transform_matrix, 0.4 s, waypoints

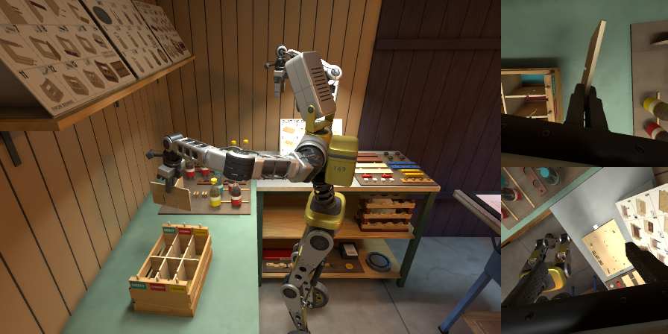R 303 -356 509, 0 0 -100, 0 -100 0, 110. L 548 371 264, 25 0 -97, 0 -100 0, 4. Base. Camera -64 1130 826, 30 -84 -45, -94 -34 0
right matrix: 1.000 0.001 -0.001 0.303 0.001 -1.000 -0.002 -0.356 -0.001 0.002 -1.000 0.509; gripper: 0.110
left matrix: 0.969 -0.004 0.247 0.548 -0.003 -1.000 -0.001 0.371 0.247 0.000 -0.969 0.264; gripper: 0.004
base: 0.000 0.000 0.000

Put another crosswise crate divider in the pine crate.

right matrix: 1.000 0.001 0.000 0.302 0.001 -1.000 -0.002 -0.355 0.000 0.002 -1.000 0.509
left matrix: 0.969 -0.004 0.247 0.547 -0.004 -1.000 -0.002 0.371 0.247 0.001 -0.969 0.264; gripper: 0.000
base: 0.000 0.000 0.195
